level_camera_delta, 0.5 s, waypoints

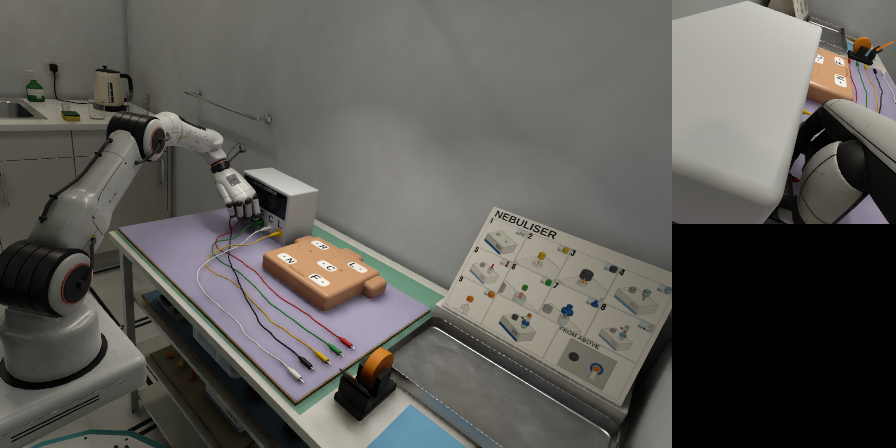R -214 577 1265, 20 95 24, 69 4 -72, 0, tips 22 52 155, 27 78 158, 10 64 89, -15 61 79, -32 60 72. Base. Camera 1424, 7 39 92, 99 -16 0

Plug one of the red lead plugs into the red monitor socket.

R500501501500500500514t501489500i497514498m499499508r500498505l500499505 B500500500
